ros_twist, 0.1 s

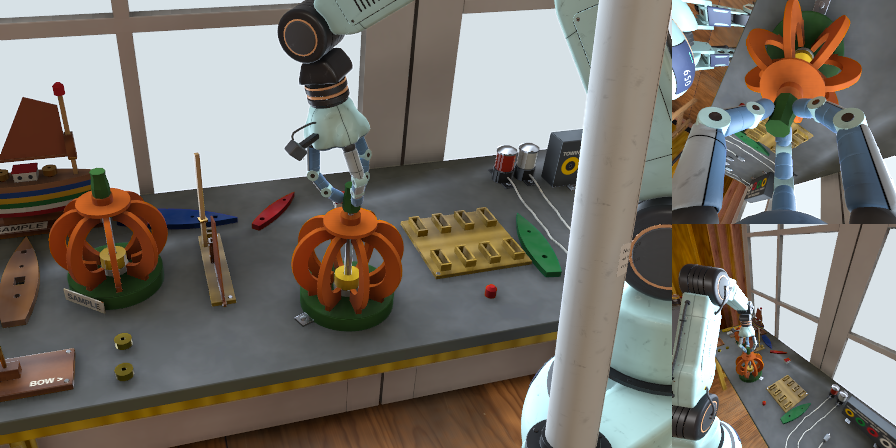R 372 177 209, -17 -17 -97, 97 -19 -14, 21, tips 0 -20 146, 16 9 146, -15 8 146. Base. Camera -351 691 737, 69 -47 -55, -55 -84 3

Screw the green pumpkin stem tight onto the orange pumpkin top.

twist: {linear: {x: 0.000, y: 0.001, z: -0.018}, angular: {x: 0.00, y: 0.00, z: 0.00}}
gripper: {position: 0.006}
thumb: {thumb_x: 0.000, thumb_y: 0.000, thumb_z: 0.000}
index: {index_x: 0.000, index_y: 0.000, index_z: 0.000}
middle: {middle_x: 0.000, middle_y: 0.000, middle_z: 0.000}
cmd_vel: {linear: {x: 0.000, y: 0.000}, angular: {z: 0.00}}
